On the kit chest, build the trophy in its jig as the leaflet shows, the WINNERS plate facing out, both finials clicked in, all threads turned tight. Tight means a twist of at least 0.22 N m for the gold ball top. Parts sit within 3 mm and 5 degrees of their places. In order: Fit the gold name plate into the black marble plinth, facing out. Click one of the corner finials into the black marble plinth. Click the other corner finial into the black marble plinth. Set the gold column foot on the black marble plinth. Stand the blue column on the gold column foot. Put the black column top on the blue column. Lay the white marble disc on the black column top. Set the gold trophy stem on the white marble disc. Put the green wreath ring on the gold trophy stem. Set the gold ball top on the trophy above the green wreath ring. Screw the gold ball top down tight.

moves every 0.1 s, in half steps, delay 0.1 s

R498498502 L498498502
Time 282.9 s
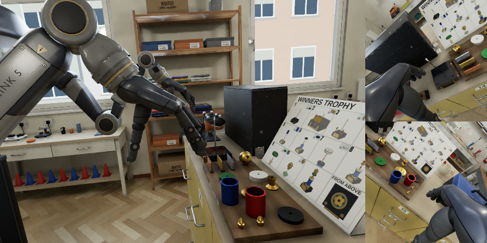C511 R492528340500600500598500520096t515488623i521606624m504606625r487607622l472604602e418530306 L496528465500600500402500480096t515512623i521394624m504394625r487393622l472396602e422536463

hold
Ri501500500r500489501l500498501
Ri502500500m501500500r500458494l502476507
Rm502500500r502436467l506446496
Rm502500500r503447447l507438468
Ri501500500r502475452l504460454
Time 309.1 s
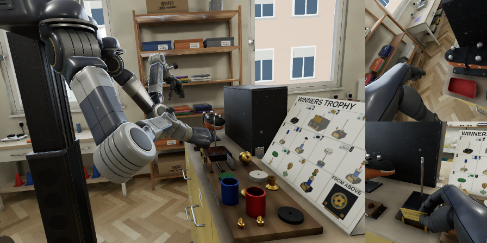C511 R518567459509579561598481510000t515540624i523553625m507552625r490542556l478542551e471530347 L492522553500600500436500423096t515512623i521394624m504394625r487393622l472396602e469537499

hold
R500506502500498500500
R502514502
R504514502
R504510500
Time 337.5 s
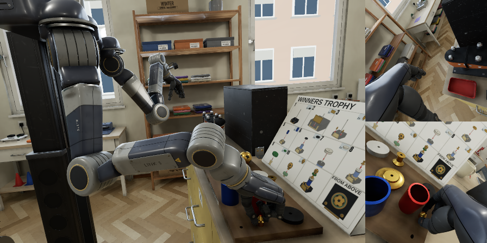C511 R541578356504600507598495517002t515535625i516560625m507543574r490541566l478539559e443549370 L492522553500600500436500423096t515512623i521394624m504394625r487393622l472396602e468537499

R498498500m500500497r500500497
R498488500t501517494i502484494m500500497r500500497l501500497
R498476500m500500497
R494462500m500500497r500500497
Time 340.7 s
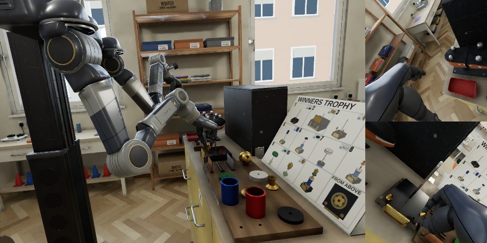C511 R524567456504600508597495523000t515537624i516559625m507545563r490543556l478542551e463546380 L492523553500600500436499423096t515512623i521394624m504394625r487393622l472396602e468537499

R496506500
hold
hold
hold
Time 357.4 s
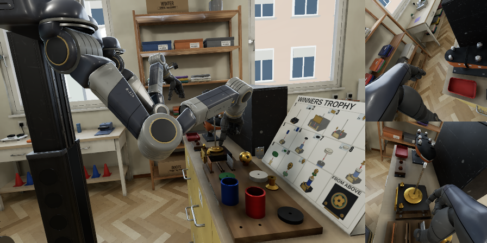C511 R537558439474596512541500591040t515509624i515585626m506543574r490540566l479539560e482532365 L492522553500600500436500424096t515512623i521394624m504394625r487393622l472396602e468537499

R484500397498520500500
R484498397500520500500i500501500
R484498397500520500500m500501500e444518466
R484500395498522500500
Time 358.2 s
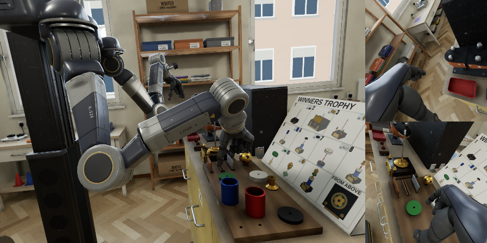C511 R530558393480596519568500573041t515509624i515585625m506544574r490540566l479539560e456541354 L492522553500600500436500424096t515512623i521394624m504394625r487393622l472396602e468537499

R487504421500516500500
R491514449498510500500e478502493
R495522476498504500500
R498516492
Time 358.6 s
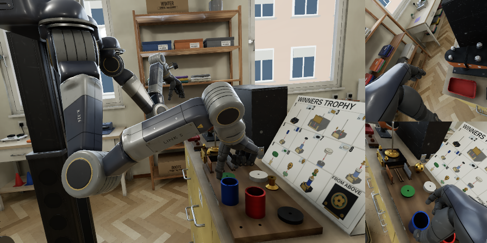C511 R529561381481596520574500567041t515509624i515585625m506544574r490540566l479539560e451542353 L492522553500600500436500423096t515512623i521394624m504394625r487393622l472396602e468537499

hold
hold
hold
hold
hold
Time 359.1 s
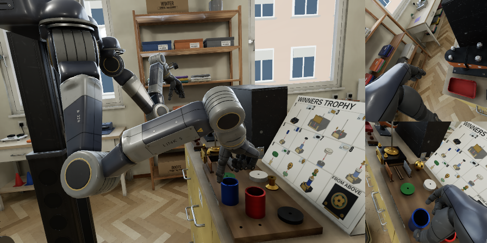C511 R529561381481596520574500567041t515509624i515585625m506544574r490540566l479539560e451542353 L492522553500600500436500423096t515512623i521394624m504394625r487393622l472396602e468537499

R498498502
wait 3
R498512502
R500524502
R500532500
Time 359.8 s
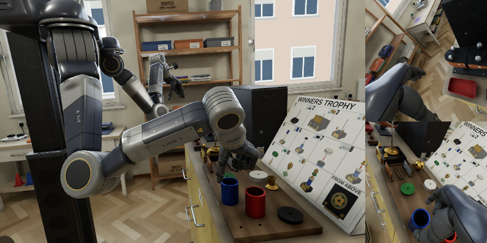C511 R529563381481596520574500567041t515509624i515585625m506544574r490540566l479539560e450543354 L492522553500600500436500423096t515512623i521394624m504394625r487393622l472396602e468537499

R500534500t500504500i500496500
R498524500t500505500i500495500
R496514500
R498506500t500504500i500495500
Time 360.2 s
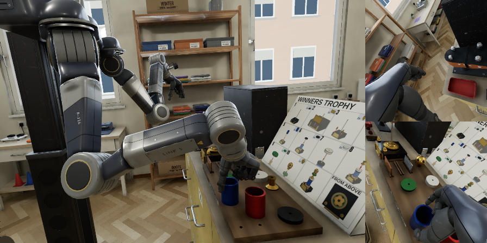C511 R529569381481596520574500567036t515512624i515581626m506544574r490540566l479539560e449544356 L492522553500600500436500423096t515512623i521394624m504394625r487393622l472396602e468537499

Rt500503500i500495500
Rt500503500i500495500
Rt500504500i500495500
Rt500504500i500498500
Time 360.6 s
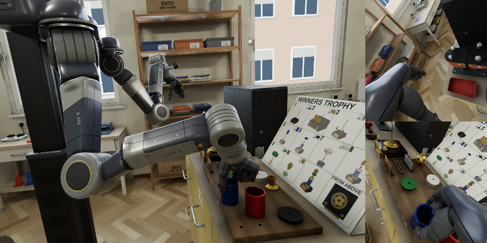C511 R529570381481596520574500567029t515516625i515576626m506544574r490540566l479539560e449544356 L492522553500600500436500423096t515512623i521394624m504394625r487393622l472396602e468537499

Ri500496500
Rt501509499i501490498m500500497r500501498l500501498
Rt501515498i502484497r500500497l501500497
R498496500t501515497m500500497l501500497
R498484500t501517497i501484497m500500497r500500497l501500497
R498466504m500500497r500500497
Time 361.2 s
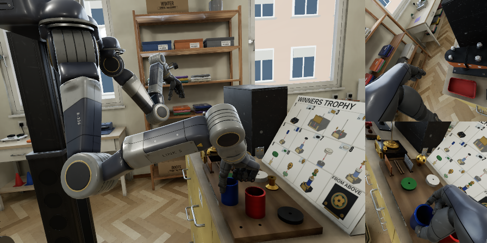C511 R529569381481596520574500567027t515517624i516574625m506544571r490540563l479539557e449544356 L492522553500600500436500423096t515512623i521394624m504394625r487393622l472396602e468537499

R499444520502498500500m500500497l500500498
R500428538502492500500m500500497r500500497l500500498
R500432562500486500500
R503444584500484500500m500500497r500501497l500501498e549478487
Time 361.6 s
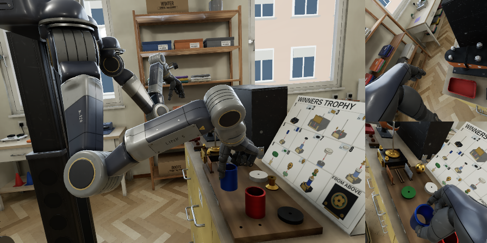C511 R530557387481596520571500570027t515517624i514574625m506544567r491540560l479539554e455541353 L492522553500600500436500423096t515512623i521394624m504394625r487393622l472396602e468537499

R504452592500482500500
R502452594500480500500i503483496m500500497l500501498
R502452592500480500500r499501498
R502454592502482500500
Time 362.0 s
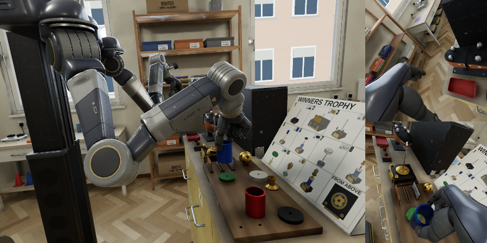C511 R531546407478596516560501580027t515517624i515574625m506544564r491541557l479541552e469535353 L492522553500600500436500423096t515512623i521394624m504394625r487393622l472396602e468537499

R502454592502482500500i502484497m500501499r499501499l500501499
R502454594500480500500
R504454592500480500500e570454530
R504454592502482498500r500502499e568452536
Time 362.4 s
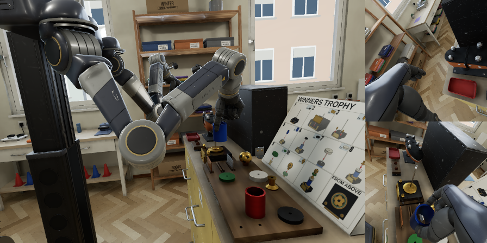C511 R532536428475596512547501588028t515517624i516574625m506545563r490542556l478542551e485526359 L492522553500600500436500423096t515512623i521394624m504394625r487393622l472396602e468537499

R502454592502482498500
R502454592502482500500
R502454592500482500500
R502456590500482498500
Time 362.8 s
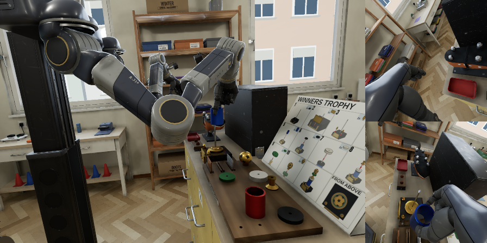C511 R533526449473596509535501594028t515517624i516574625m506545563r490543555l478542551e498515371 L492522553500600500436500423096t515512623i521394624m504394625r487393622l472396602e468537499

R501462584502482498500
R500476572502484500500
R501512546500490500500
R501548522e495512512
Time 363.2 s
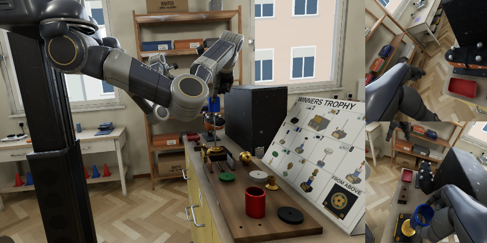C511 R534520466473596506522501598028t515517624i516574625m506545563r490543555l478542551e504508384 L492523553500600500436500423096t515512623i521394624m504394625r487393622l472396602e468537499

R498572506e484530495
R498580498502500498500
R498584496
R498584498
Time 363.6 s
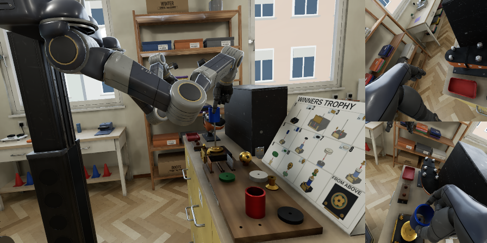C511 R534536468473596506521500598028t515517624i516574625m506545563r490543555l478542551e499516383 L492523553500600500436499423096t515512623i521394624m504394625r487393622l472396602e468537499

R498584500500500500500
R496580500
R496562498
R498540498
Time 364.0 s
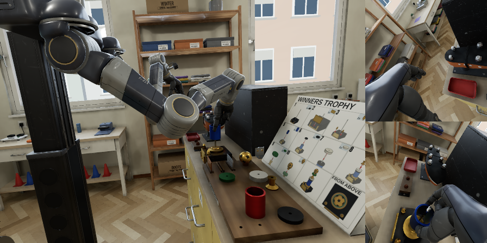C511 R534554468473596505521500598028t515517624i516574625m506545563r490543555l478542551e495523383 L492523553500600500436499423096t515512623i521394624m504394625r487393622l472396602e468537499

R498518498
Rt502517497
hold
hold
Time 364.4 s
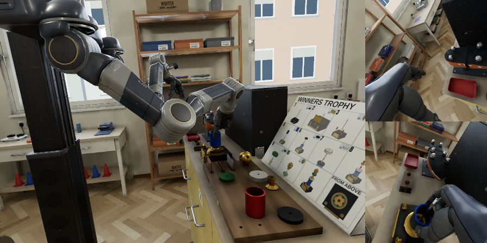C511 R534558468473596506521500598028t515517624i516574625m506545563r490543555l478542551e494524383 L492523553500600500436499423096t515512623i521394624m504394625r487393622l472396602e468537499

hold
hold
R498498496
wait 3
R496506500
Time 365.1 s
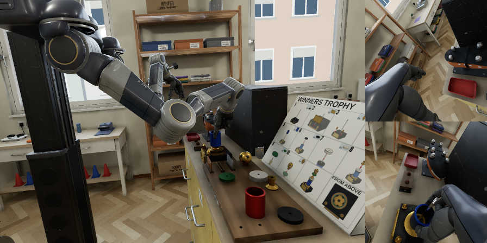C511 R534558468473596506521500598028t515517624i516574625m506545563r490543555l478542551e494524383 L492523553500600500436499423096t515512623i521394624m504394625r487393622l472396602e468537499

R494514500e502498498
R496516500e502498500
R500510498500500500500
R496506500
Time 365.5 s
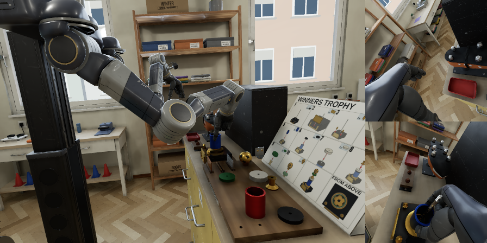C511 R534561468473596505521501598028t515517624i516574625m506545563r490543555l478542551e494524383 L492523553500600500436499423096t515512623i521394624m504394625r487393622l472396602e468537499

hold
Rt503517497i501484497
R498498498
Rt502513498i501488498
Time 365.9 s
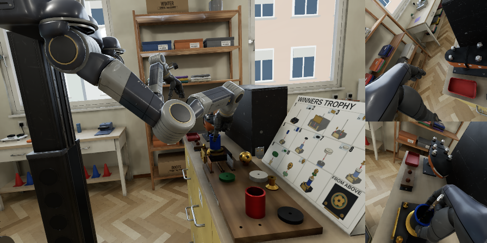C511 R534562468473596505521501598028t516517624i515574625m506545563r490543555l478542551e493524383 L492523553500600500436499423096t515512623i521394624m504394625r487393622l472396602e468537499

Rt500504500i501496500
Rt499499500i501501500
Rt499498500i501502500
Rt499497500i500503500
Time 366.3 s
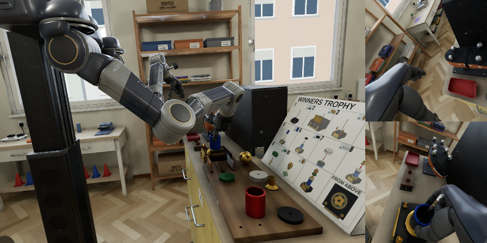C511 R534562468473596505521501598031t516515625i516576626m506545563r490543555l478542551e493524383 L492523553500600500436499423096t515512623i521394624m504394625r487393622l472396602e468537499

Rt499496500i500503500
Ri500503500
Rt500499500m500499505r500499502l500499501
R498496498i499502500m500498507r500498506l501498505
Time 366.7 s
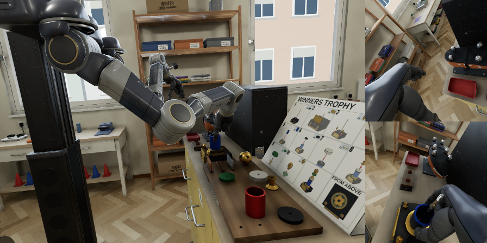C511 R534562468473596505521501598035t515512625i516580626m506545564r490543556l478542551e493524383 L492523553500600500436499423096t515512623i521394624m504394625r487393622l472396602e468537499

R498482498m500498508r500498504l500499504
R502464498m500500506r500498507l500499503
R514444495m500500504l501498503
R527432486t500496500i500504500m500501503r500499505l501498503
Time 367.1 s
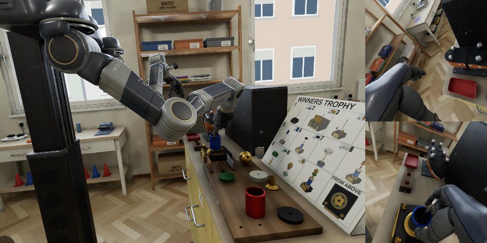C511 R535554468473596505521501598035t515512625i515581626m506543573r490540563l478539556e496521383 L492523553500600500436500423096t515512623i521394624m504394625r487393622l472396602e468537499

R532448464500504498500t500492500i500508500r500500502
R528474440500510498500t500493500r500500502l500500502
R523496417500514500500r500500501
R520510401500516500500l500501501e478518439
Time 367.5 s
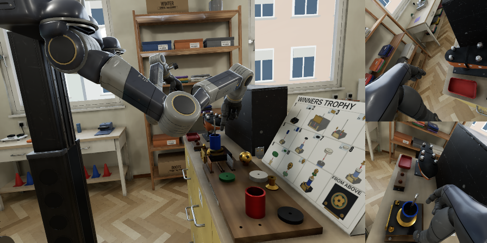C511 R542547456474596507527500596046t515506625i515588626m506544574r490540566l479538559e496520377 L492523553500600499436499424096t515512623i521394624m504394625r487393622l472396602e468537499

R516516395498516498500l500501501e472520436
R516516395498516498500e467520444
R518516397500518500500e467518452
R518516397500518500500e467514456 L498500500
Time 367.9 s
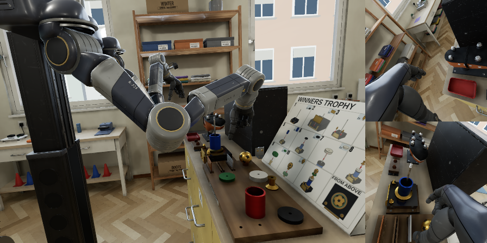C511 R547551433476597510540500592047t515505625i515589626m506544574r490540566l478539559e489525364 L492522553500600500436500424096t515512623i521394624m504394625r487393622l472396602e468537499

R518516397498516498500
R518516397498516498500
R516514399498518500500
R516514399500518500500
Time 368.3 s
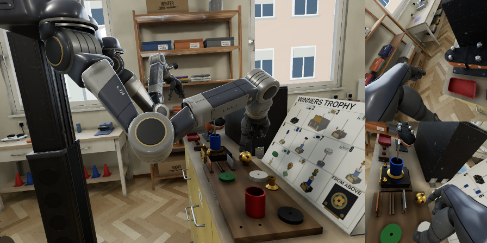C511 R551555410478597513552500585047t515505625i515589626m506544574r490540566l478539560e481528356 L492523553500600500436499423096t515512623i521394624m504394625r487393622l472396602e468537499

R518516397500516498500
R518516397498516498500e484494469
R518514399498518498500e488490469
R518514399498518498500e492488473
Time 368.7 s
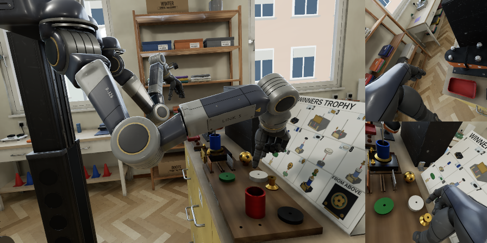C511 R556559387481597515563500578047t515505625i515589626m506544574r490540566l478539560e477527349 L492523553500600500436500424096t515512623i521394624m504394625r487393622l472396602e468537499

R518516399498518500500
R516518401498516500500
R515530415498514498500
R512542433498512498500
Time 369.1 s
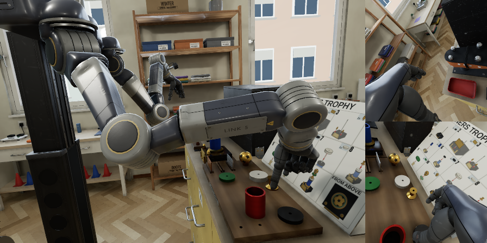C511 R560565364484597517573500569047t515505625i515589626m506544574r490540566l478539560e476525345 L492522553500600500436500423096t515512623i521394624m504394625r487393622l472396602e468537499

R504544462
R501536486
R498520500
hold
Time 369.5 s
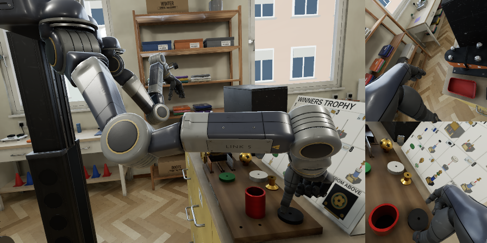C511 R561572361485597517574500568047t515505625i515589626m506544574r490540566l478539560e476525345 L492522553500600500436500423096t515512623i521394624m504394625r487393622l472396602e468537499

R498498502500502500500
hold
hold
hold
hold
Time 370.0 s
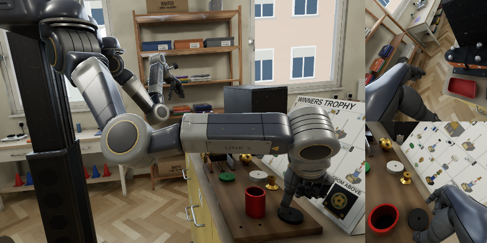C511 R561572361485597517574500567047t515505625i515589626m506544574r490540566l478539560e476525346 L492522553500600500436500423096t515512623i521394624m504394625r487393622l472396602e468537499

R496498504
hold
hold
R498498502
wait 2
R498510500
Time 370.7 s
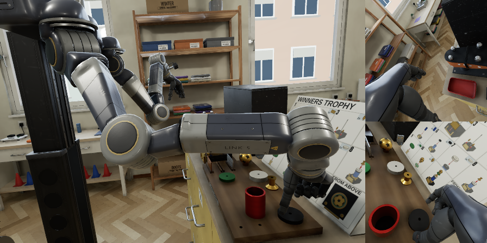C511 R561572361485597517574500567047t515505625i515589626m506544574r490540566l478539560e476525346 L492522553500600500436500423096t515512623i521394624m504394625r487393622l472396602e468537499

R498522500
R498530502
R498530502498500498500t500503500i500497500
R498522500t500504500i500496500
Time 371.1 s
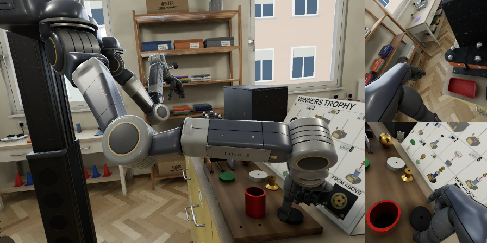C511 R561578361485597517574500567046t515505625i515588626m506544574r490540566l478539560e476526347 L492522553500600500436500423096t515512623i521394624m504394625r487393622l472396602e468537499

R498512500t500504500
Rt500504500i500496500
Rt500504500i500496500
Ri500496500
